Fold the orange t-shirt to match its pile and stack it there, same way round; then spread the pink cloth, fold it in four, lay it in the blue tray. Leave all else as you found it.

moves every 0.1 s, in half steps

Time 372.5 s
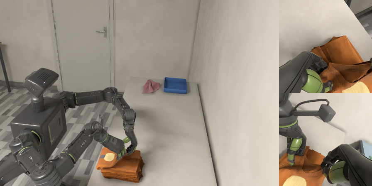C528 R482717487501597524599501488000t515548620i521556624m504557624r488555621l472556609e422678410 L490736512445582482417446509025t515473624i521433625m504433625r488434621l472432610e463688593

Lt500496499i500502499m500502499r500505500l501504500
Lt501489497i499506499m500504499l500504500
Lt500498500i500501500m500501500
Lt500494499i500503500m500502500
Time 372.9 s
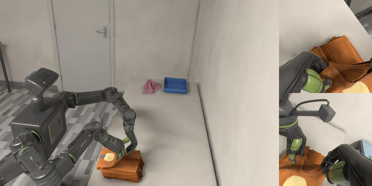C528 R482717487501597524599501488000t515548620i521556624m504557624r488555621l472556609e422678410 L490736512445582482417446509013t516465623i521437625m504436625r488438621l472436610e463688593

Lt499503501i500499500m500499500r500501500l500502500
Lt499501502i500502501m500504501l501501500
Lt500503501i500499500m500500501r500502500l501502500
Lt501494498i500503499m500502499r500502500l500502500
Lt500497499i500502499m500501499r500504500l500504500
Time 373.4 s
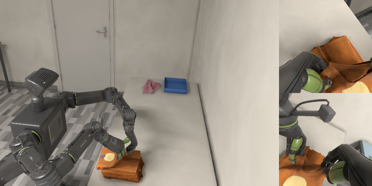C528 R482717487501597524599501488000t515548620i521556624m504557624r488555621l472556609e422678410 L490736512445582482417446509011t516464623i521439624m504438625r488441621l472439610e463688593

Lt500491498i500505499m500503499
Lt501487496i500507498m500505499
Lt502485495i500508498
Lt500506502i500496502m500498501
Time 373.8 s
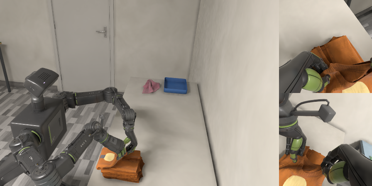C528 R482717487501597524599501488000t515548620i521556624m504557624r488555621l472556609e422678410 L490736512445582482417446509000t516456621i521443624m504442624r488443621l473442610e463688593

Lt500502501i500499501m500499501
Lt500499500i499501500m500501500r500501500
Lt500495499i500503499l500501500
L500496500t501490496i500506498m500504499
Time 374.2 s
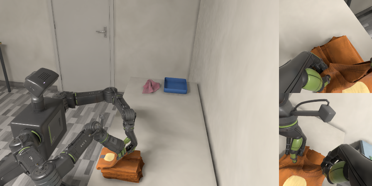C528 R482717487501597524599501488000t515548620i521556624m504557624r488555621l472556609e422678410 L490736512445582482417446509000t516457622i521442624m504442624r488444621l473442610e463688593

Lt501488496i500507498m500504499r500501500l500501500
L500498502
L500498502t501489496i499508498m500503499r500501500l500501500
Lt501488495i499509497m500504499r500502500l500502500
hold
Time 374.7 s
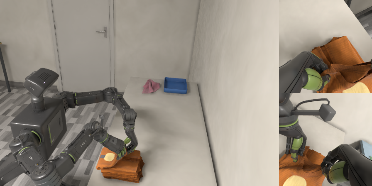C528 R482717487501597524599501488000t515548620i521556624m504557624r488555621l472556609e422678410 L490736512445582482417446509000t516456622i521442625m504444624r488446621l472444610e463688593

Lr500502500
Lt501489496l500501500
Lt501488495
Lt501487495i500509497
Lm501504498
Li499510496
Lt501487494r500501500l500501500
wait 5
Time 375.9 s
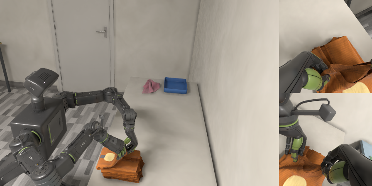C528 R482717487501597524599501488000t515548620i521556624m504557624r488555621l472556609e422678410 L490736512445582482417446509000t516455622i520442625m504444624r488448621l472446610e463688592

L494492503498500496500
L492486503497500492500
L493482505497500490500
L493480505497498490500e496484513
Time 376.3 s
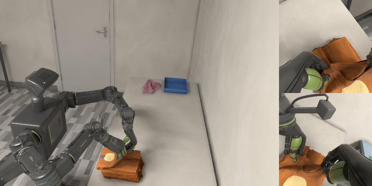C528 R482717487501597524599501488000t515548620i521556624m504557624r488555621l472556609e422678410 L489734512448583481415449510000t516455622i520442625m504444624r488448621l472446610e462686595

L490478503497498488500e494480515
L490478503497500488500
L491478505497500488500
L491480505497498490500
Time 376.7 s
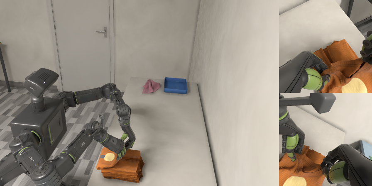C528 R482717487501597524599501488000t515548620i521556624m504557624r488555621l472556609e422678410 L488730513456587478410458511000t516455622i520442625m504444624r488448621l472446610e461683599

L490482503497500490500
L492484503497500492500
hold
hold
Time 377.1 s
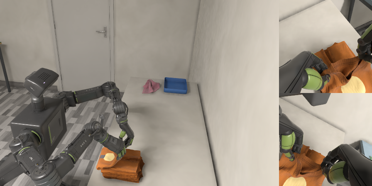C528 R482716487502597524599501488000t515548620i521556624m504557624r488555621l472556609e422678410 L487727513461589477408462511000t516455622i520442625m504444624r488448621l472446610e460682601

hold
hold
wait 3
R498496500500500502500 L497492504
R496492500502500502500 L495486507
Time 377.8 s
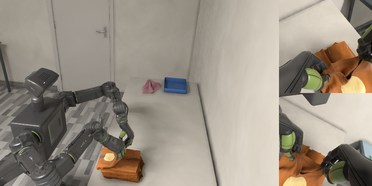C528 R482716487501597524599502488000t515548620i521556624m504557624r488555621l472556609e422678410 L487727513461589477408462511000t516455622i520442625m504444624r488448621l472446610e460682601

R494488501502500504500 L495482507498500498500
R494488501 L493482507
R494488503502500504500 L491480507
R494488503503500506500 L491478507
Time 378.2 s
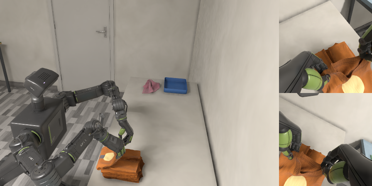C528 R481714487498597526599505488000t515548620i521556624m504557624r488555621l472556609e422678410 L486723515461589476408463511000t516455622i520442625m504444624r488448621l472446610e459680603

R494486503503500506500 L491478509498498500500
R494486503501500506500 L491478509
R494486503501500506500 L489478509
R492486501503500506500 L489476509498500500500
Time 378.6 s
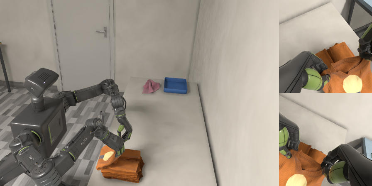C528 R480712488494596527599510488000t515548620i521556624m504557624r488555621l472556609e422677411 L484719516462589475408463511000t516455622i520442625m504444624r488448621l472446610e458678605

R492486501503500506500 L489476509
R492484503503500506500 L489476509
R492484503503500506500 L489476507
R492486503503500506500 L489476507
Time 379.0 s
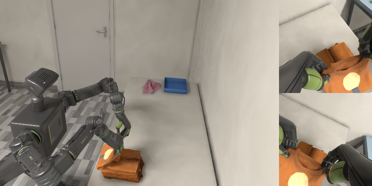C528 R479709488490595529598514489000t515548620i521556624m504557624r488555621l472556609e422676411 L482714518462589474408463511000t516455622i520442625m504444624r488448621l472446610e457677606

R490486503503500506500 L487476508500500498500
R490486503502500504500 L487476508
R490486503502500504500 L487476508500500498500
R490486503501500506500 L489478507500500498500
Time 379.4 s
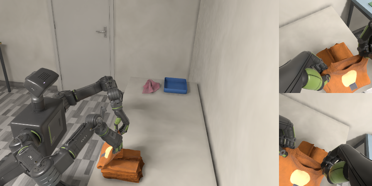C528 R477706489486594531598518489000t515548620i521556624m504557624r488555621l472556609e422675411 L480709520463589474407464511000t516455622i520442625m504444624r488448621l472446610e456674608

R490488503501500506500 L489480507e493486507
R493488505502500504500 L489480507500500498500
R491488505502500504500 L489480505
R490488503 L488482503
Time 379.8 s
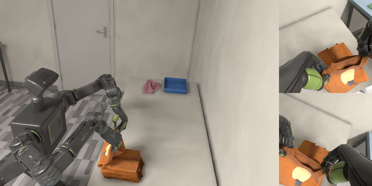C528 R475704489482593533597522489000t515548620i521556624m504557624r488555621l472556609e422674412 L477705521464589473407465511000t516455622i520442625m504444624r488448621l472446610e454672609

R492490503500500504500 L488484503
R492492503502500504500 L491486505500500498500
Re496492500
hold
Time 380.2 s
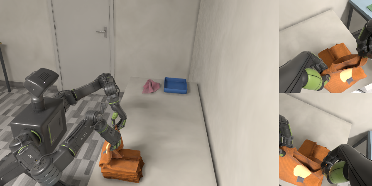C528 R474703490481592534596524489000t515548620i521556624m504557624r488555621l472556609e422672412 L476702522465590473406466511000t516455622i520442625m504444624r488448621l472446610e453671610

L498498500
hold
R498498500
hold
R496496500 L496496500
R492492501 L492494499498500498500
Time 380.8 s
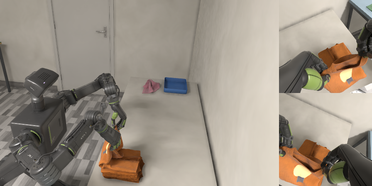C528 R474702490481592534596524489000t515548620i521556624m504557624r488555621l472556609e422672412 L476702521465590473406466511000t516455622i520442625m504444624r488448621l472446610e453671610

R486488500500500498500 L486490500497500494500
R482484500 L484486500499500492500
R480482500498500496500 L482484500499500494500
R480480500 L480484499499500494500
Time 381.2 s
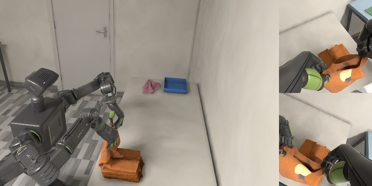C528 R470699490483593533597522489000t515548620i521556624m504557624r488555621l472556609e420671411 L473700521469591472405471511000t516455622i520442625m504444624r488448621l472446610e452669611

R480482500500502498500 L480484499499500492500
R482484500500502498500 L482486500499500492500
R484486500500500498500 L486488502499500494500
R490490501 L492492501
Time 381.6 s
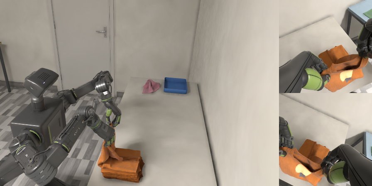C528 R467696489484593533597521488000t515548620i521556624m504557624r488555621l472556609e419669410 L470698521473592472404476511000t516455622i520442625m504444624r488448621l472446610e451667611

hold
hold
L498498500
hold
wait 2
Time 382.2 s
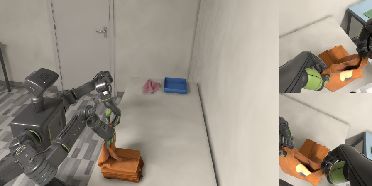C528 R467696490484593533597521488000t515548620i521556624m504557624r488555621l472556609e419669410 L470697521473592472404476511000t516455622i520442625m504444624r488448621l472446610e451667611

hold
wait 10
R498498500 L498498498500506498500
R498500498 L500498496500512498500
R498500498502500500500 L500496496502516498500
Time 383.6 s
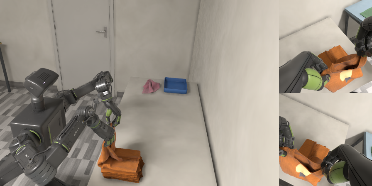C528 R467696489484593533597521488000t515548620i521556624m504557624r488555621l472556609e418669410 L470697520473592473404476516000t516455622i520442625m504444624r488448621l472446610e452668611

R498500498 L500496496501518496500
R498500498502500500500 L497496494500520496500
R496500499504500500500 L497496494500520496500
R496500497 L500498496501522496500
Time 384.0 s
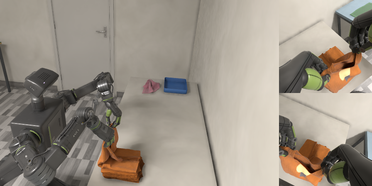C528 R467697489484592535597521489000t515548620i521556624m504557624r488555621l472556609e418670409 L470697519472593478407479531000t516455622i520442625m504444624r488448621l472446610e452669611

R498502496502502498500 L499498494501522496500e502502498
R498502496 L497496494501524496500
R498502498502500500500 L497496494501524496500
R498500498504500500500 L499498494501524496500
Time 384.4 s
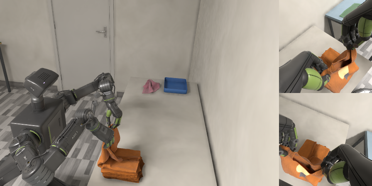C528 R467697488485592537597520489000t515548620i521556624m504557624r488555621l472556609e417671408 L470697518471595485414481547000t516455622i520442625m504444624r488448621l472446610e453670610

R498502498 L499498492501526496500
R498502496502500500500 L497496492500526496500
R498502496504500500500 L497496494500524496500
R498500496 L499496494501524496500
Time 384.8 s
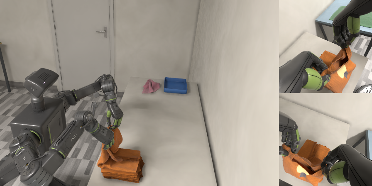C528 R467698487485591539597520489000t515548620i521556624m504557624r488555621l472556609e415673406 L470697517471595490423483561000t516455622i520442625m504445624r488448621l472446610e455672608

R498500498502500500500 L497498492501526496500
R498500498502502500500 L497498494501526496500
R498502498504502500500 L499498494501524496500
R496502499 L499496494501522496500
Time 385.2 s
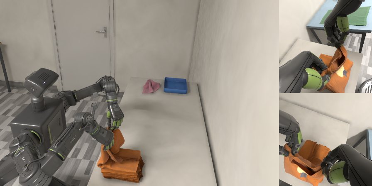C528 R467699487486590541597521489000t515548620i521556624m504557624r488555621l472556609e414674405 L470696515473596498437485576000t516455622i520442625m504445624r488448621l472446610e456674605

R496502497502500500500 L497496494500522496500
R498500498502500500500 L498496496500522496500
R498500498502500500500 L498498496501522496500
R498500498502500500500 L498498496501520496500e503498492
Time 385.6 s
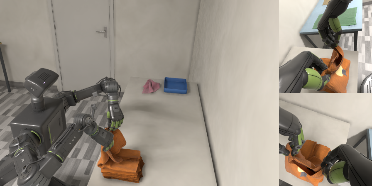C528 R467700486486589543597521489000t515548620i521556624m504557624r488555621l472556609e413675404 L470696514476597503451486586000t516455622i520442625m504445624r488448621l472446610e458675603

R498500498502500500500 L498498496502518498500
R498500500502500500500 L498496496502516498500
R498500500 L498498496500514498500
L498498500500508498500
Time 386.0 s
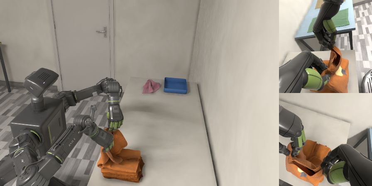C528 R467700485486589544597521489000t515548620i521556624m504557624r488555621l472556609e413676403 L470696513478597506460486591000t516455622i520442625m504445624r488448621l472446610e458675601

L498498502
hold
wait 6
R498498502500494500500 L500498498498504500500
R496496502500488498500 L502498498498508498500
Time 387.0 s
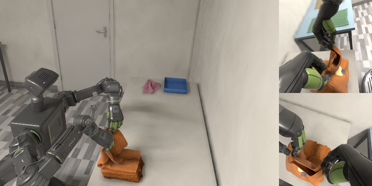C528 R466700486485589543597521491000t515548620i521556624m504557624r488555621l472556609e413676403 L470696513479598506462486591000t516455622i520442625m504445624r488448621l472446610e459675601

R496496502500484498500 L501500496498510498500
R498496502498482500500 L501500496498510498500
R498496502498480500500 L503498496498512498500
R497496504498478500500 L503498496498512498500
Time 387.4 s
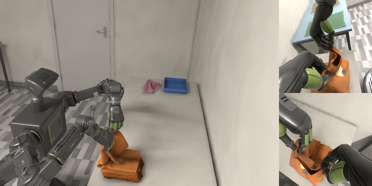C528 R466700486480589541598521502000t515548620i521556624m504557624r488555621l472556609e413677403 L471696512480598506468488594000t516455622i520442625m504445624r488448621l472446610e459677599

R495496505498476498500 L503500494496512499500
R495496505498476498500 L503500494496514497500
R497496504498476500500 L503500494496514497500
R497496504498476500500 L503498494498514498500
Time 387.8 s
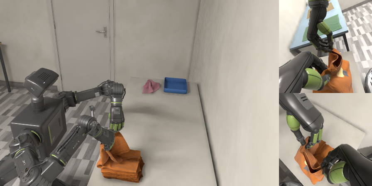C528 R465699486473590535596520522000t515548620i521556624m504557624r488555621l472556609e415678404 L473697510483598505479491597000t516455622i520442625m504445624r488448621l472446610e460679597

R496496502498478500500 L503500496498514498500
R496496502498478498500i499493498e507498505 L503500496496512497500
R497496504498480498500 L503500496496512499500
R495496507498480500500 L503498496498512498500
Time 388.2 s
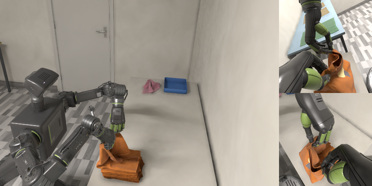C528 R465699486469590529591520535000t515548620i521556624m504557624r488555621l472556609e417679405 L474697508484599504487494599000t516455622i520442625m504445624r488448621l472446610e461680595

R497498504498482500500m501497499r500499500 L501498496498510498500
R498498502500486500500 L502498498498508498500
R498498502500492500500
Rt501508497 L498498500
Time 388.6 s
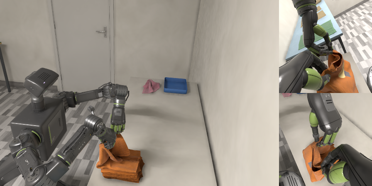C528 R464699486465591524586521546000t516548620i521556624m504557624r488554621l472556609e418679406 L475697507486599504494495600000t516455622i520442625m504445624r488448621l472446610e462681593

hold
hold
Ri500492497m500496499l500499500
hold
hold
Rr500499500
Rt501509496
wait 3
R498500498 L492502499
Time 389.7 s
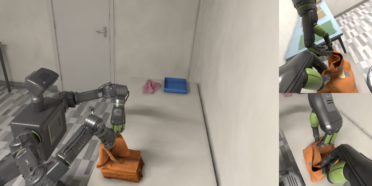C528 R464699486465591524586521546000t516548621i521556624m504557625r488553621l472555609e418679406 L475697507486599504494495600000t516455622i520442625m504445624r488448621l472446610e462681593

R497502494500502498500 L487504496
R499504492 L485506494
R501504492498502500500 L485508494
R501504492 L487508494
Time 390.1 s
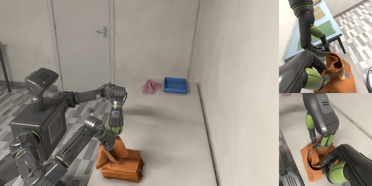C528 R465700484466591524587521545000t516548621i521556624m504557625r488553621l472555609e417680405 L472699505486599504494495600000t516455622i520442625m504445624r488448621l472446610e462682593

R503506494500504500500 L489508495
R503506496500504500500 L492508497
R504506500498504500500 L496510499502498500500
R506508501498506500500 L500510502502494500500
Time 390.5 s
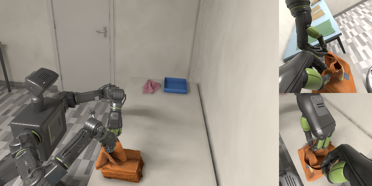C528 R466702483466591525588521543000t516548621i521556624m504557625r488553621l472555609e417681405 L471701504486599505493494600000t516455622i520442625m504445624r488448621l472446610e462683593

R508508503498508500500 L502512504502492500500
R512508502498508500500 L507512505502492500500
R516510502498510500500 L509514505502490500500e499496504
R518510502496510500500 L511514505502490500500
